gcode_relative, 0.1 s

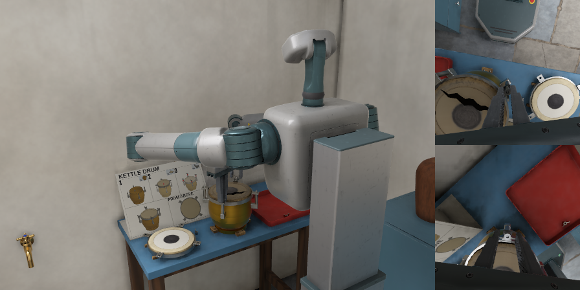R 655 -91 207, -1 0 -100, -74 -67 0, 34. L 484 83 204, 0 0 -100, -31 95 0, 14. Base. Camera -806 794 950, 83 -45 -33, -48 -88 -3

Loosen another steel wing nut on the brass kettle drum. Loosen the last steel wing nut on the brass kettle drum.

T1 G91 G1 X-0.1 Y-0.1 Z0.0 A0.3 B-0.4 C10.4 S24.5
T2 G91 G1 X0.0 Y0.0 Z0.0 A0.0 B0.0 C12.3 S0.1
